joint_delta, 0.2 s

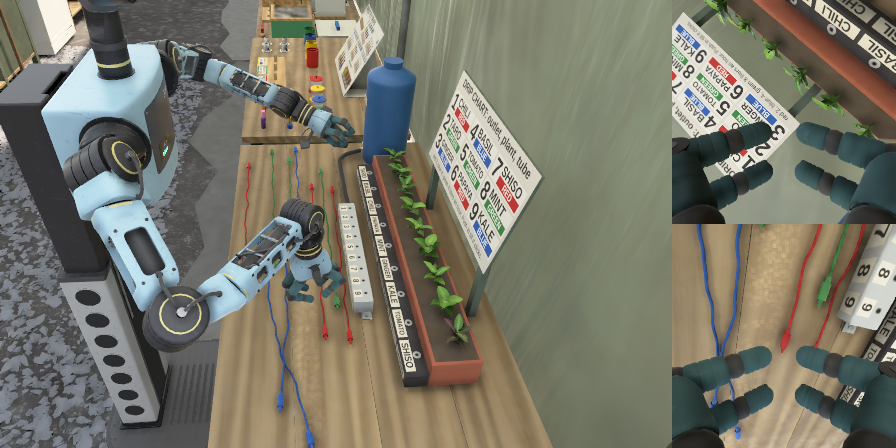R joints 32 49 -48 116 49 -94 36, 429 -212 106, 13 -2 -99, 96 26 12, 17, tips 19 -16 109, 19 17 109, -19 17 109, -19 -17 109. L joints 8 71 -29 115 27 -15 -3, 561 262 220, 85 -38 -36, 3 72 -69, 17, tips 19 16 109, 19 -17 109, -19 -17 109, -19 17 109. Torso joints 790. Base. Camera 376 -958 926, 9 77 -63, 100 -9 3

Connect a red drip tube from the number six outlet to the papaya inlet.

R492485497476488515521501t500500500i500500500m500500500r500500500 L506449513473538339565499t500499499i500500500m500500500r500500500 B500500500
